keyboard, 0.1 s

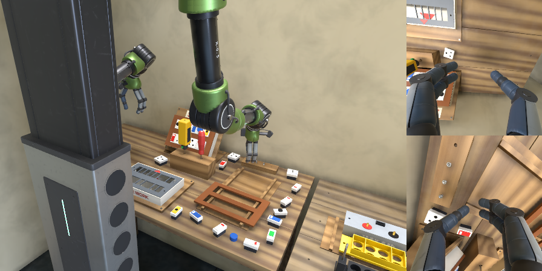R 218 599 1104, 0 100 -3, 4 -3 -100, 16, tips 0 -17 145, 12 16 146, -12 16 146. L -288 425 1199, 0 100 0, -87 0 49, 60, tips 0 39 146, 12 -38 147, -12 -38 147. Base. Camera 676, 1 41 91, 100 -3 0

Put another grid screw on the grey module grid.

R> d13 f5 w8
